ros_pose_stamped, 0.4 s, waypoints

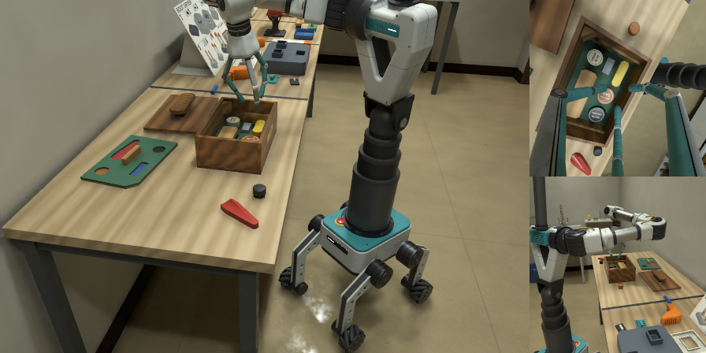R 432 -142 146, -22 -4 -97, -65 75 12, 47, tips 0 -30 199, 26 15 199, -26 15 199. Base. Camera 1061 795 633, -49 -68 -55, -82 58 2
pose: {position: {x: 0.4324, y: -0.1425, z: 0.1459}, orientation: {x: 0.354, y: -0.928, z: -0.020, w: 0.113}}
gripper: {position: 0.0473}
thumb: {thumb_x: 0.0000, thumb_y: -0.0305, thumb_z: 0.1992}
index: {index_x: 0.0259, index_y: 0.0148, index_z: 0.1995}
middle: {middle_x: -0.0259, middle_y: 0.0146, middle_z: 0.1994}
base: {forward: 0.0000, left: 0.0000, turn_left: 0.000}

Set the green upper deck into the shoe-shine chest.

pose: {position: {x: 0.5890, y: -0.1899, z: 0.1327}, orientation: {x: 0.341, y: -0.938, z: -0.010, w: 0.054}}
gripper: {position: 0.0486}
thumb: {thumb_x: 0.0000, thumb_y: -0.0308, thumb_z: 0.1991}
index: {index_x: 0.0251, index_y: 0.0142, index_z: 0.1994}
middle: {middle_x: -0.0261, middle_y: 0.0147, middle_z: 0.1994}
base: {forward: 0.0000, left: 0.0002, turn_left: 0.000}
